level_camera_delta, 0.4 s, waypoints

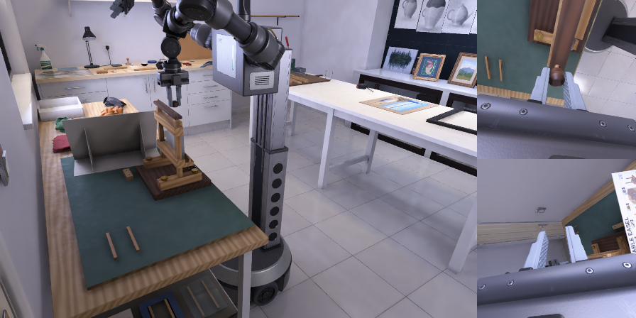R -553 22 1532, -27 51 -82, -26 78 57, 30. L -244 336 1197, 0 100 0, 86 0 51, 23. Base. Camera 736, 1 43 90, 100 -1 0

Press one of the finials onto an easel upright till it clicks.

R500500499 L502511499500500500477 B500500500
